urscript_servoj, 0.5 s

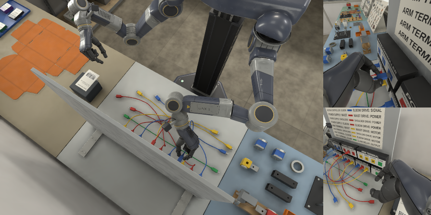R joints 61 47 -10 90 80 -116 -6, 415 -367 272, -1 62 -79, 96 23 17, 11, tips 15 28 124, 15 66 126, 7 44 74, -10 40 66, -21 39 60. L joints 18 84 -95 85 41 -110 164, 584 152 180, 57 2 -82, 2 -100 -1, 2, tips 15 -35 124, 16 -61 125, 7 -45 63, -10 -43 56, -22 -42 50. Torso joints 528. Base. Camera 739 180 1056, -31 -23 -92, -54 84 -3
servoj([1.0731, 0.8195, -0.1758, 1.5698, 1.4037, -2.0173, -0.0995]) # right
rq_move(225) # right
set_thumb([0.015, 0.028, 0.124]) # right
set_index([0.015, 0.066, 0.126]) # right
set_middle([0.007, 0.044, 0.074]) # right
set_ring([-0.010, 0.040, 0.066]) # right
set_little([-0.021, 0.039, 0.060]) # right
servoj([0.3089, 1.4610, -1.6509, 1.4774, 0.7116, -1.9175, 2.8671]) # left
rq_move(248) # left
set_thumb([0.015, -0.035, 0.124]) # left
set_index([0.016, -0.061, 0.125]) # left
set_middle([0.007, -0.045, 0.063]) # left
set_ring([-0.010, -0.043, 0.056]) # left
set_little([-0.022, -0.042, 0.050]) # left
set_torso([0.528])
set_base([0.000, 0.000, 0.0000])

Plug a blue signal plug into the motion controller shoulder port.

servoj([1.0716, 0.8204, -0.1772, 1.5661, 1.4015, -2.0152, -0.1013]) # right
rq_move(226) # right
set_index([0.015, 0.065, 0.125]) # right
set_middle([0.006, 0.043, 0.074]) # right
set_ring([-0.010, 0.040, 0.065]) # right
servoj([0.2844, 1.4619, -1.6453, 1.4254, 0.7071, -1.8990, 2.8451]) # left
rq_move(255) # left
set_thumb([0.020, -0.068, 0.108]) # left
set_index([0.023, -0.028, 0.108]) # left
set_middle([0.007, -0.045, 0.062]) # left
set_ring([-0.011, -0.043, 0.055]) # left
set_little([-0.021, -0.041, 0.051]) # left
set_base([0.000, 0.000, -0.0001])
